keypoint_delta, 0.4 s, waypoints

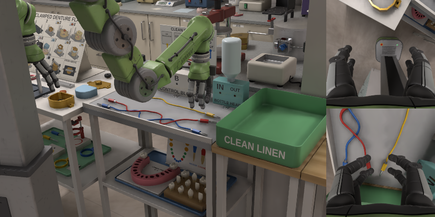R 99 549 1270, -3 100 0, 38 1 93, 39, tips 18 -29 147, 18 25 147, -18 25 147, -18 -25 147. L -473 472 1302, 0 100 0, 97 0 -22, 126, tips 18 74 147, 18 -74 147, -18 -74 147, -18 74 147. Base. Camera 1459, -2 41 91, 100 5 0

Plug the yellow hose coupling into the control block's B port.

R519510510486500523514499490t500504500i500499500m500499500r500500500 L500500500501500500501500500 B500500500
